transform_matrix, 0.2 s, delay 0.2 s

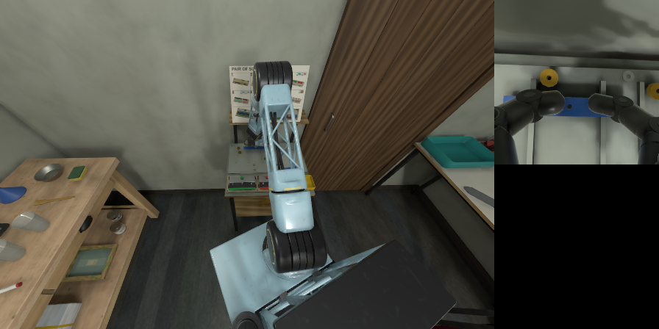R 807 -283 44, 43 -27 -86, -43 -90 7, 25, tips 0 -25 158, 30 125 157, 0 23 160, -30 124 157. Camera 9 170 935, 57 -27 -78, -43 -90 0
matrix: 0.796 -0.429 0.427 0.807 -0.342 -0.901 -0.269 -0.283 0.500 0.068 -0.863 0.044; gripper: 0.025; thumb: 0.000 -0.025 0.158; index: 0.030 0.125 0.157; middle: 0.000 0.023 0.160; ring: -0.030 0.124 0.157

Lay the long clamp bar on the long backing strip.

matrix: 0.789 -0.437 0.433 0.811 -0.346 -0.897 -0.276 -0.285 0.509 0.068 -0.858 0.040; gripper: 0.024; index: 0.030 0.126 0.156; ring: -0.030 0.125 0.157
